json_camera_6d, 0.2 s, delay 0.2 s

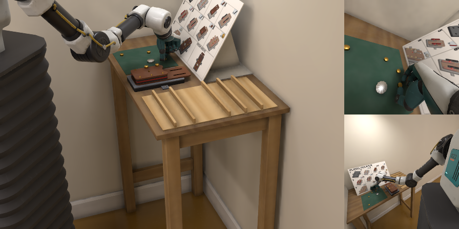R -25 -210 2084, 3 87 50, 27 -49 83, 8, tips 18 30 106, 18 64 108, 6 43 74, -10 40 66, -21 39 60. Base. Camera 851, -4 -87 -50
{"arm": {"position": [-0.025, -0.210, 2.084], "rotation": [-0.961, -0.108, 0.253, 0.273, -0.485, 0.831], "gripper": 0.008, "thumb": [0.018, 0.030, 0.106], "index": [0.018, 0.064, 0.108], "middle": [0.006, 0.043, 0.074], "ring": [-0.010, 0.040, 0.066], "little": [-0.021, 0.039, 0.060]}, "base": [0.000, 0.000, 0.000]}

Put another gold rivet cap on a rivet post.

{"arm": {"position": [-0.024, -0.207, 2.085], "rotation": [-0.961, -0.108, 0.254, 0.274, -0.486, 0.830], "gripper": 0.002, "thumb": [0.017, 0.035, 0.106], "index": [0.018, 0.059, 0.108], "middle": [0.006, 0.043, 0.074], "ring": [-0.010, 0.040, 0.066], "little": [-0.021, 0.039, 0.059]}, "base": [0.000, 0.000, 0.000]}
